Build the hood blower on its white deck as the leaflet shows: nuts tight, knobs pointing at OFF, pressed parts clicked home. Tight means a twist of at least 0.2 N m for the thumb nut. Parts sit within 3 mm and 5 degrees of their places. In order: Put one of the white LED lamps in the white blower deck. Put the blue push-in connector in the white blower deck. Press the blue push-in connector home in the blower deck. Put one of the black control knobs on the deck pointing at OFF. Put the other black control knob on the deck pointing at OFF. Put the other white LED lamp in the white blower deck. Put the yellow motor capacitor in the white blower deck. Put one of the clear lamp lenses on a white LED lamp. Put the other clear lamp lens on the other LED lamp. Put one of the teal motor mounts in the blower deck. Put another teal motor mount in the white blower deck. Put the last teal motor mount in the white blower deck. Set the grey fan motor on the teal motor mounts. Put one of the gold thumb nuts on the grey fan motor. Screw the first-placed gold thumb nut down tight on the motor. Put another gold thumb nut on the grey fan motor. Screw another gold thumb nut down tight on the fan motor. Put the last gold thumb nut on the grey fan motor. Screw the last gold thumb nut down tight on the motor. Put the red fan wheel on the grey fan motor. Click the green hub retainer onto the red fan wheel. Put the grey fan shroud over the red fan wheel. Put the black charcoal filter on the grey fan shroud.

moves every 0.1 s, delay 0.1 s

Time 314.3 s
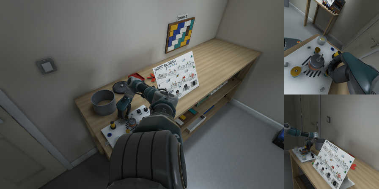C543 R475673387506600493422500438000t519548619i523561625m506562624r490541560l479540554e521598342 E417543

R502506498503555497500t496480506i500502501m500502501r500499506l500499505
R502505498502542498500t495474506i500508501m500507501
R502506498501520499500t495471505m500507501
R502507499500490500500t496470505i500504500m500504500
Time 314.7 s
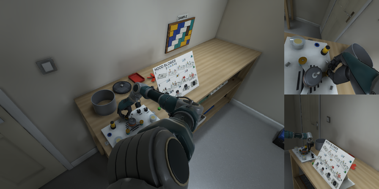C543 R475673387505600493400504498008t517541621i524565626m506565625r490540565l479539559e542599332 E417543

R504508499499463501500t496471504m501500500
R505509499498449503500t495470504m500499500
R505509499497446503500t494470504
R506509500498450503500t492470503
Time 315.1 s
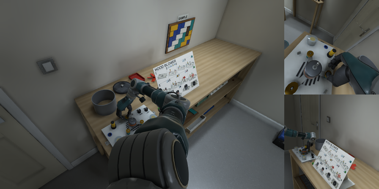C543 R474673387505600494415501448017t519534622i524567625m506567625r490540566l479539559e532599339 E417543

R506510502498456502500t491470503
R505510502498460502500t489469503
R503509502498470502500t493487504i500495500m500495500
R501509502499483501500t494491504
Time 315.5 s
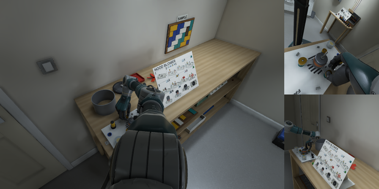C543 R475672388505600494461496408015t520536621i524567625m506566625r490540566l479539559e508596347 E417543

R500509500500502500500t495492504
R500508497501521499500t494491504i500498500m500499500
R500508496502533498500t493487504
R500508496502539497500t494493502i500497499m500495498r500500499l500500499
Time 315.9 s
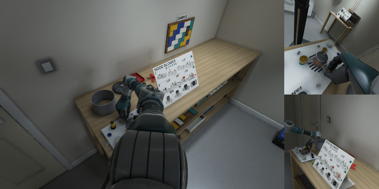C543 R475673387505600494450497413006t521541621i524562625m506564626r490540566l479539559e508595346 E417543

R500508496502544497500r500500498e552507483
R500508497502548497500t496496502i499497499m500496499l500500498e553507478
R501508498503552497500r500501498e553507473
R502507498503551498500e546507473
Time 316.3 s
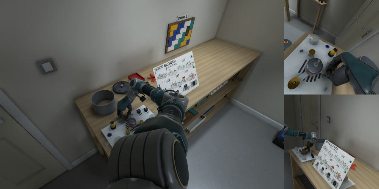C543 R475673387506600494408503461005t517539621i523559624m506560625r491540564l478539558e530597340 E417543

R502507497501533500500t498494503i500502501m500501500r499500500e528504481
R502507498500509501500t500491503i501505501m500503500r500500502l501500502e505504494
R501508498499479501500t501488503i501509501m500506500r500500502l500500502
R501509497498456502500t501486503i501508500m500506500r500500502
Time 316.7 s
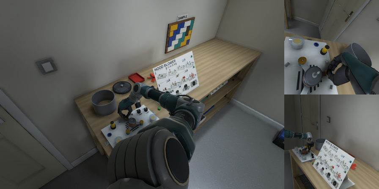C543 R475673387505600494400504493008t515539621i523561625m506562625r490541564l479539558e543598333 E417543

R501509497497448503500t500483504l500500501
R502509498497449503500t498482504i500501500m500502500
R503509499498454503500t497481504
R504509499498458502500t495479504
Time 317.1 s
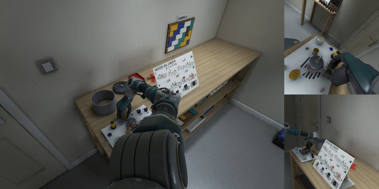C543 R475673387505600494430499429015t520537621i524568625m506567625r490540566l479539560e523597343 E417543

R503509499498462502500t492476505
R502508499498475501500t491473505
Rt490470505
Rt488468505
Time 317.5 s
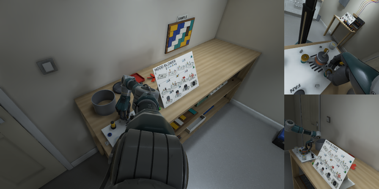C543 R476673388506600493466495406014t521538620i524567625m506568625r490540566l479539560e503595347 E417543

Rt488467505
Rt487466504
Rt487465504
Rt490473504i500499500m500499500
R500509501t495486504
